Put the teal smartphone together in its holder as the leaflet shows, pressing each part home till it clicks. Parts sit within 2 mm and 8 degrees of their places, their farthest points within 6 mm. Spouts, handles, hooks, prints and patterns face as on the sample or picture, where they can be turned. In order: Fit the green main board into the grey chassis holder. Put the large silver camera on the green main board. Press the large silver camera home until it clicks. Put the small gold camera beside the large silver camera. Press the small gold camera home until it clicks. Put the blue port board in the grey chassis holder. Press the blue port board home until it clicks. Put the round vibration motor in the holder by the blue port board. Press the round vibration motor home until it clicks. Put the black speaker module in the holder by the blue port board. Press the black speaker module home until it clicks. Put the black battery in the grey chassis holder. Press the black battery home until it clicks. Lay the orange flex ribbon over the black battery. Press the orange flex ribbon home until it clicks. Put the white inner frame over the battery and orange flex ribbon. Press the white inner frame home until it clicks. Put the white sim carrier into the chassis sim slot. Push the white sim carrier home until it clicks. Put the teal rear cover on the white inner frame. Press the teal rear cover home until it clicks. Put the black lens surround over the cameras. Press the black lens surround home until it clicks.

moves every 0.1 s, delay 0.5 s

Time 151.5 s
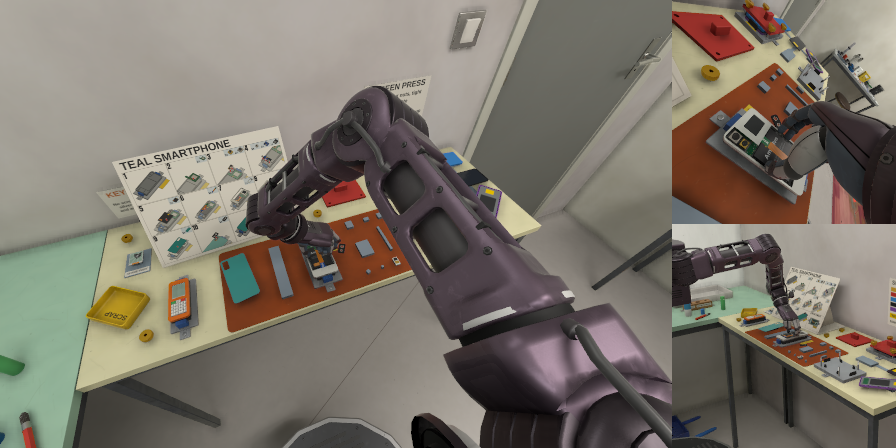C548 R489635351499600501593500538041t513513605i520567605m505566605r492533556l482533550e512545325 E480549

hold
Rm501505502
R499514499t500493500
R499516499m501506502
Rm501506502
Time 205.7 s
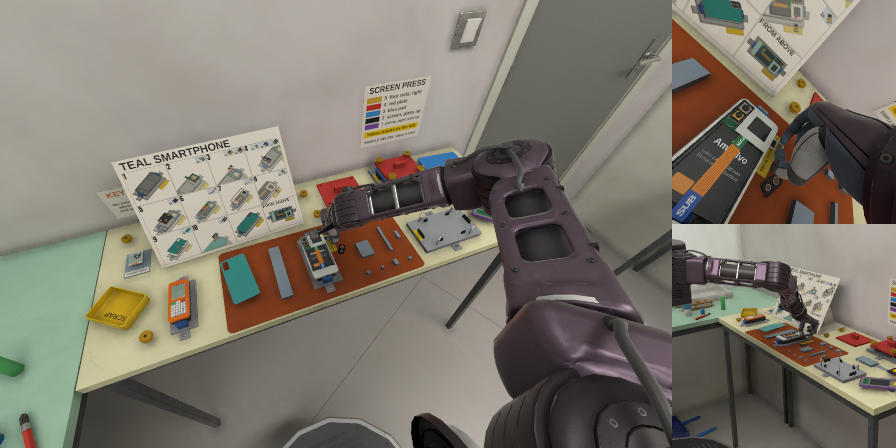C549 R496641365501600497463503593004t514525591i516546591m506537553r492536547l482535543e558561324 E480549

R498499499
hold
hold
hold
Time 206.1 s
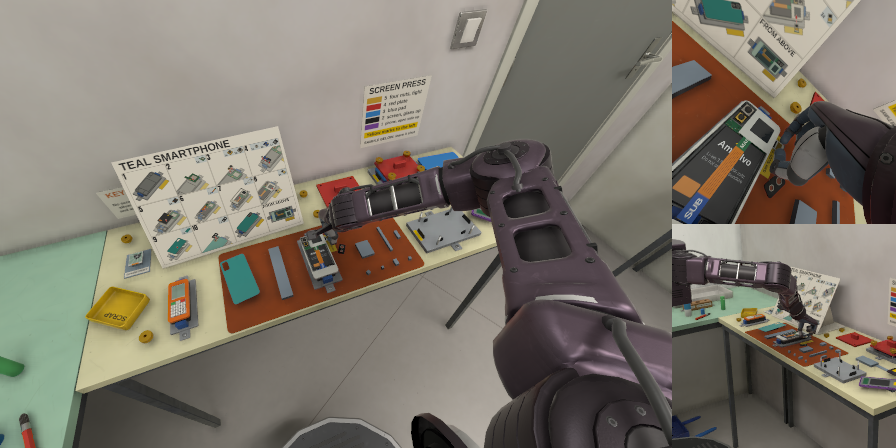C549 R495641364501600497464503593004t514525591i516546592m506537553r492536547l482535543e558561325 E480549

R499500498
R499500498500501500500
hold
hold
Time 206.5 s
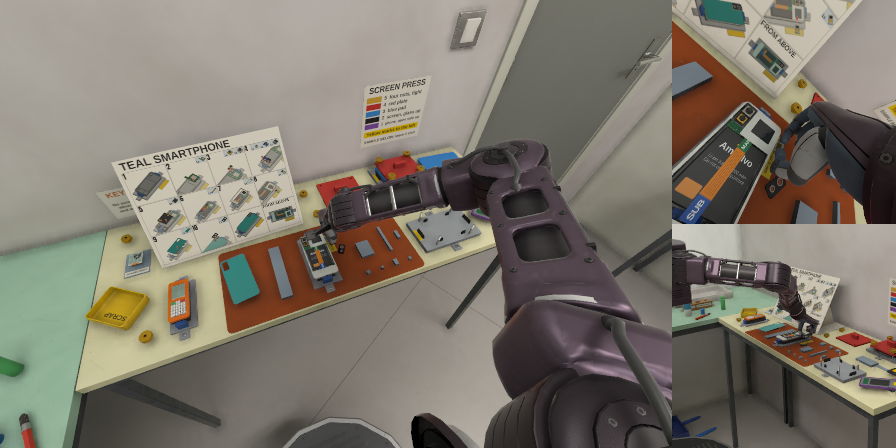C549 R495641364501600497464503593004t514525591i516546592m506537553r492536547l482535543e557561325 E480549

hold
R500500498
hold
R500500499
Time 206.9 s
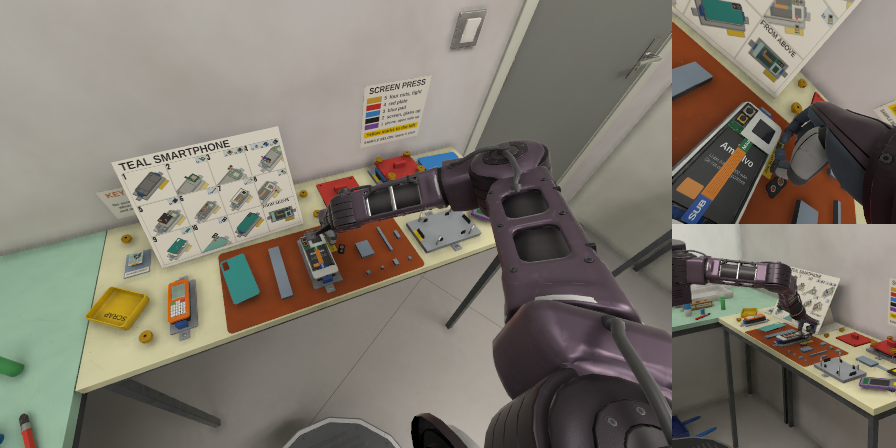C549 R494641364501600496465504594003t514526591i516546592m506537553r492536547l482535543e557561325 E480549

hold
hold
Rt500502499i500498499
Rt499500500i500499500
Rt500498500i500502500
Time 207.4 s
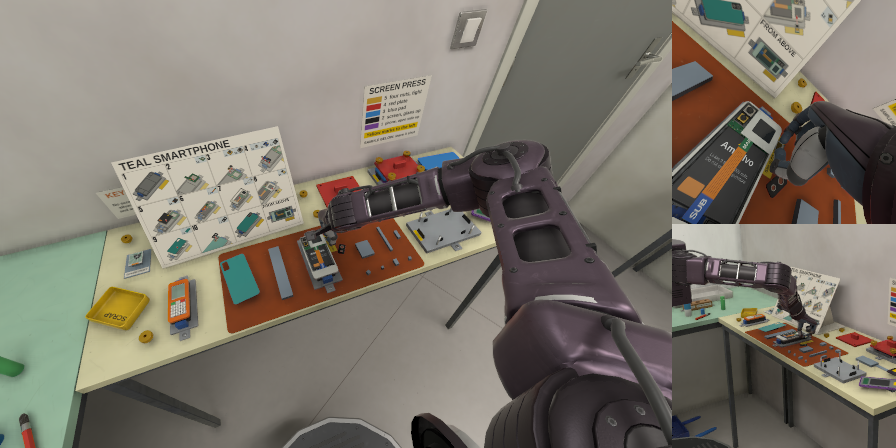C549 R495641364501600497465503594003t515526591i516546592m506537553r492536547l482535543e558562325 E480549

Rt500495500i500505500
Rt500491501i499512500m500499502r500500501l500500501
Rt500496500m500500505r500497503l501497503
Rt500499500i499507500m500499506r500498505l500499504
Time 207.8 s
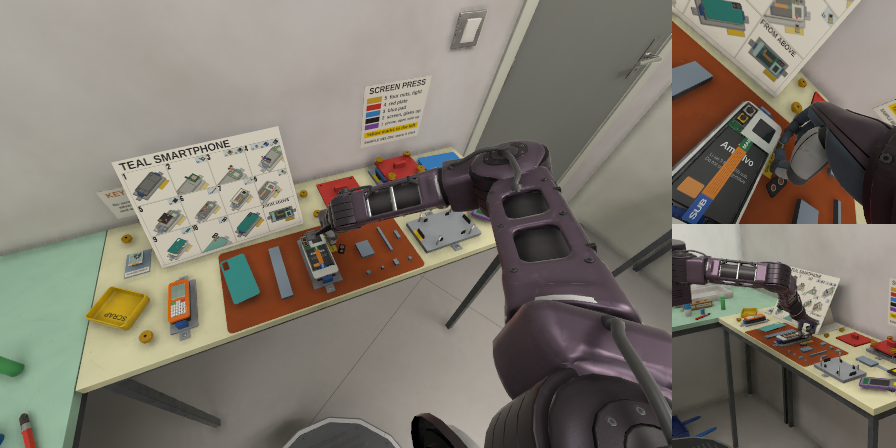C549 R495641364501600496465504594004t515526591i516546592m506537553r492536547l482535543e558562325 E480549

Rt500502499m500499506r500499503l500498505
Rm500500505r500500502
Rr500500502l501499503
hold
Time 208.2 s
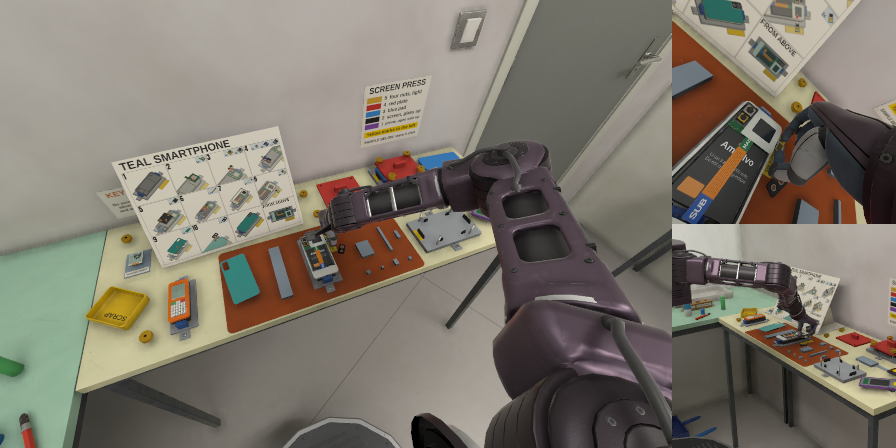C549 R495641364501600496465504594013t514519591i515554592m506537554r492536547l482535543e558562325 E480549

hold
R502499500r500500502l500500501
R506499501
R509499502
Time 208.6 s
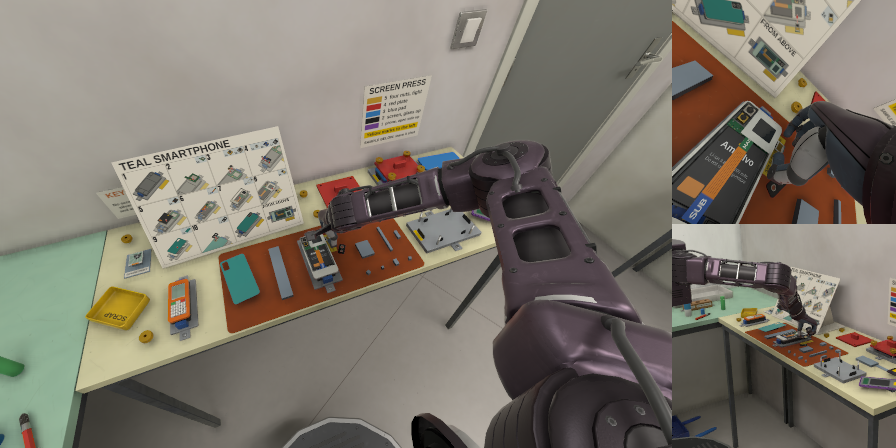C549 R495641364501600496465504594014t514520591i515558592m506536561r492534551l482533548e558562325 E480549

R509499503r500500501e505496499
R507499502
R503499501
hold
